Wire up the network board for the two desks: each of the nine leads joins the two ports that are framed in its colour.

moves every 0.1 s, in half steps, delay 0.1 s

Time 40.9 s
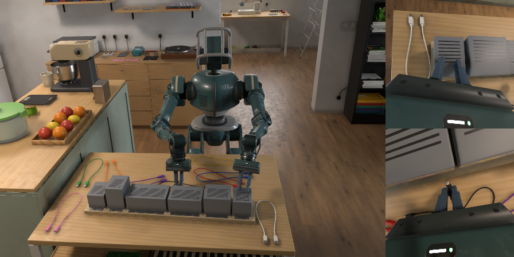C526 R476743588497596473401500513012e449705671 L546734560480578441406500533025e581698662

R502498496502498500500 L502522500
R502494492 L502528500
R501494484502498500500 L502534500
R499500478 L502540500
R499504478
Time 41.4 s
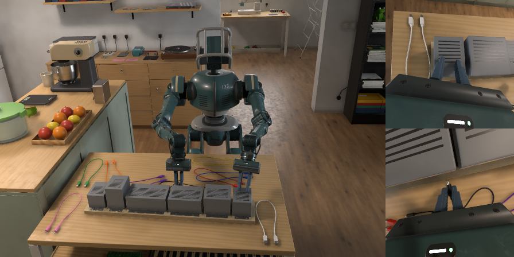C526 R476742586497597474401500512012e453702670 L546734560479577440406500533025e582699663

R497506480
R497506480
R497504478
R499502478
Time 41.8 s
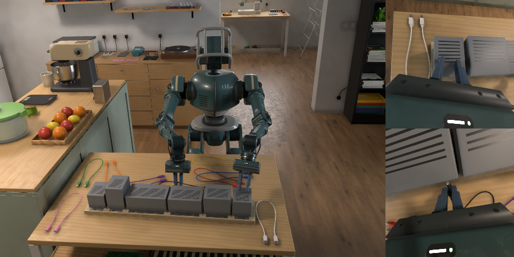C526 R475742583497597475401500512012e458698668 L546734560479577440406500533025e582699663

R497502478
R499502482
hold
hold
